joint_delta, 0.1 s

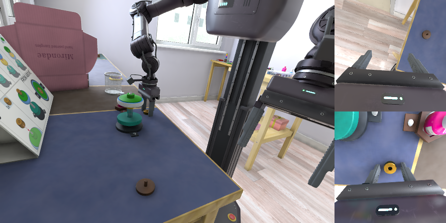R joints 51 52 -96 108 -59 -33 -39, 317 -199 855, 0 0 -100, -6 -100 0, 54. L joints -3 69 -7 121 -70 -34 -68, 430 336 1020, 38 1 -93, 2 -100 0, 96. Torso joints 886. Base. Camera 720 385 1173, -61 -68 -40, -77 62 12

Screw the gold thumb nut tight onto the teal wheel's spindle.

R501500500501498500502472 B500500500
